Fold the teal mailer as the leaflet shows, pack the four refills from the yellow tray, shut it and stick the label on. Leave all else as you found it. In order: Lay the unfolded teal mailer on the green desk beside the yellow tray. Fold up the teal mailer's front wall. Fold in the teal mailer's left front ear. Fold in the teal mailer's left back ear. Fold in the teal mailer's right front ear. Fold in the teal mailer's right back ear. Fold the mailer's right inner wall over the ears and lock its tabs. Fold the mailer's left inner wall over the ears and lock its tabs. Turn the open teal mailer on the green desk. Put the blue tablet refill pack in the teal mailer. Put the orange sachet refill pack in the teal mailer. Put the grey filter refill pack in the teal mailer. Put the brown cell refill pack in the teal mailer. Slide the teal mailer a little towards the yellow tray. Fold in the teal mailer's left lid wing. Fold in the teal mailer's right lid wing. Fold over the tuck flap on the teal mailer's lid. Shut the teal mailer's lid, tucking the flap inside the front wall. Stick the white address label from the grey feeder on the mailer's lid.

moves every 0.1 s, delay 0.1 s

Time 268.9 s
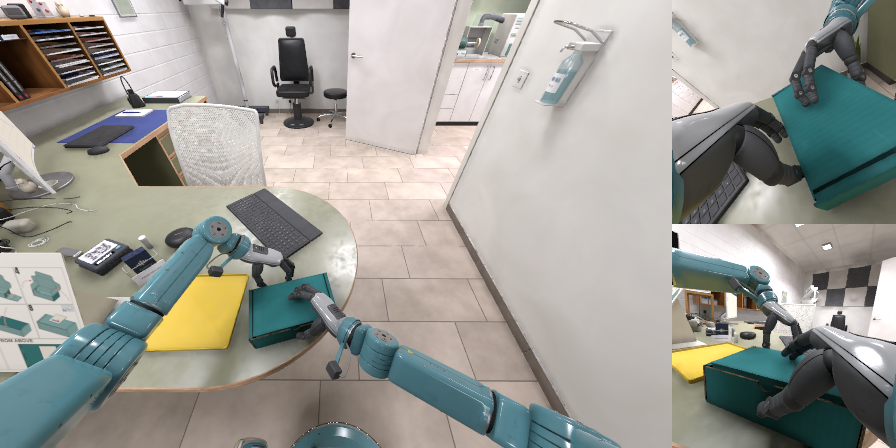C544 R474636311424564510476457587080t515500625i521593625m504599625e579606250 L455638336507598480406500467052t515485624i521419625m504418625e410591273

R501505501m498491501
R501506501m498490500
R500506501m499491500 Lt501502500
R500507500 Li501499500
Rm499495500
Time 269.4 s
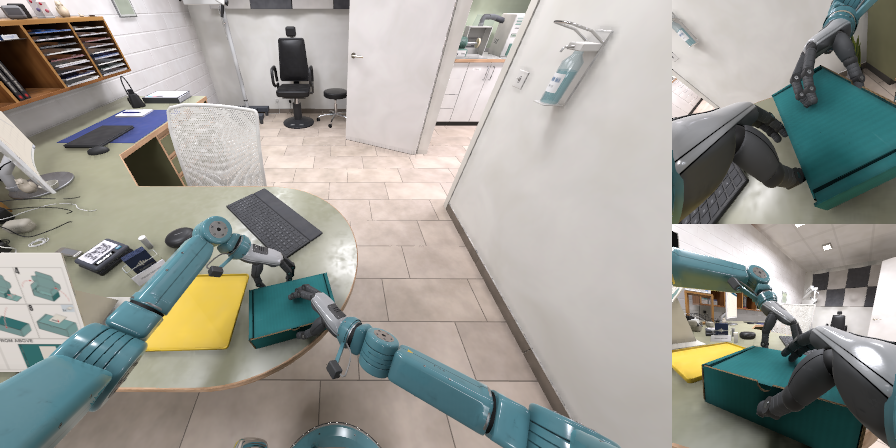C544 R474637312423563511476456587079t515500625i521593625m504595626e578606249 L455638336507598480406500467057t515489624i521418625m504416625e410591273

R500508500t500503500i500498500m500497500 Lt500501500
R500507500t500509501i500494501m500496500 Li500499500
Rt500514500i500490500m499494500
Rt500511500i500493500
Rt500508500
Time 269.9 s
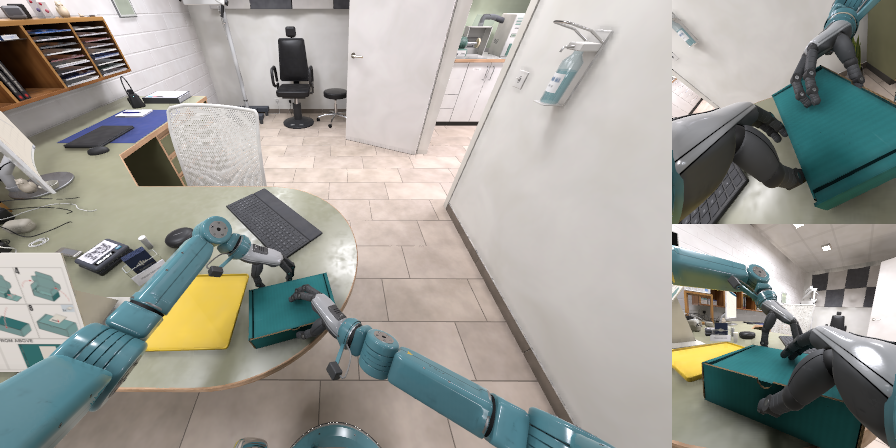C544 R475638311423563511476456587072t516505625i521586626m506598625e578607248 L455638336507598480406500467057t515489624i521417625m504416625e410591273

R500502501t500504500i500502500 L500497501
R501488496t499501500i500503500m499493501 L499478505
R507474491499500499500t500503500i500502500m499492501 L495460506501499500500t501495500i500504500m500505500
R528475488502501499500t500513499i500493500m500491500 L484463493506491495500t501486499i500510499m500508500
R550488488505502498500t501524497i499485499m500490499 L472478476511483490500t502477497i500516498m500511499
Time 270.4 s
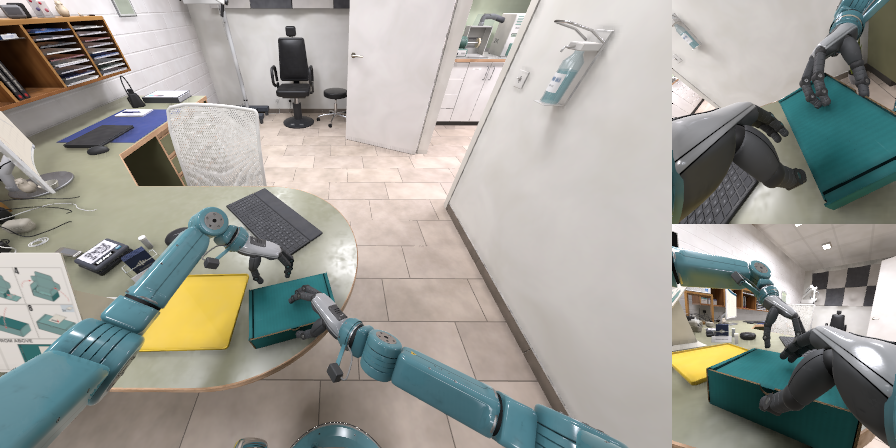C544 R477631308424564511476457587066t515507625i521587626m505591625e586604248 L454627337508598482406501466054t515487624i521419625m504419625e405590270

R548495490506502498500t500498500i500499500m500498500 L472488472511483491500t500499500i500502500m500502500
R526498495t499496500i500499500m500496500 L485494484506491495500t499500501i500502501m500504501
Rt499497501i501497500m500493501 Lt499502502i500502501m500503501
Rt500503500i500495500m500488500 Lt500498500i500504500
Rt500504500i500495500m500488500 L500501500500500500500t500497500i500504500m500505500
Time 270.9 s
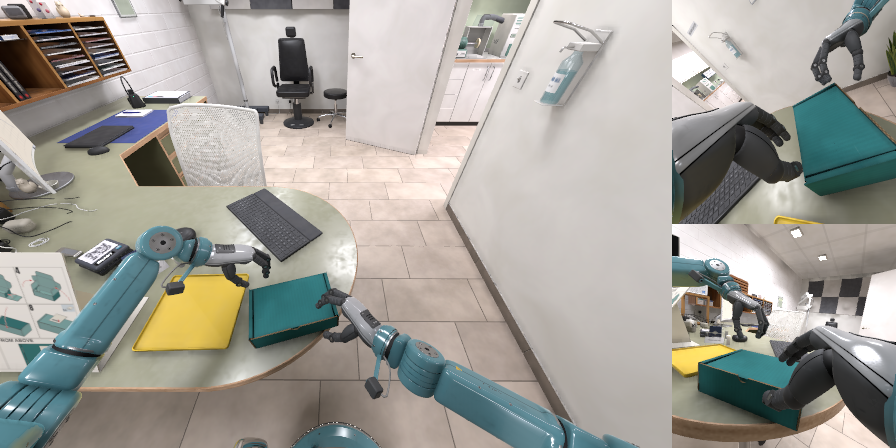C544 R493629305426565516477453585048t515516625i521577626m505581625e595602240 L446623330520598496415516450034t515477625i521429625m504427625e396593255

Rt500505500i500496500m500495500 L500500499t501490498i500506499m500504499
Ri500496500m500496500 Lt500501500i501500500m500501500
Rt500501500i500498500m500499500 Lt500498500i500502500m500502500
Rt501510498i500492499m500495499 Lt499503501i500498501m500500501
R513498497502501500500t500501500i500499500m499500500 L493495493503495498500m500501500
